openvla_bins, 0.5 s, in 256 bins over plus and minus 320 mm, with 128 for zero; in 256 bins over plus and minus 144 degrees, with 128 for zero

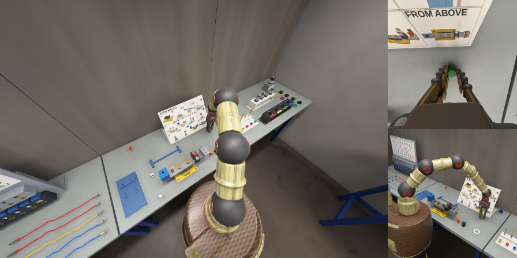R 149 7 1198, 0 63 78, 83 -43 35, 22. Base. Camera 1823, 0 -62 -78

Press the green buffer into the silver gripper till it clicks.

121 133 90 128 128 128 19 128 128 128
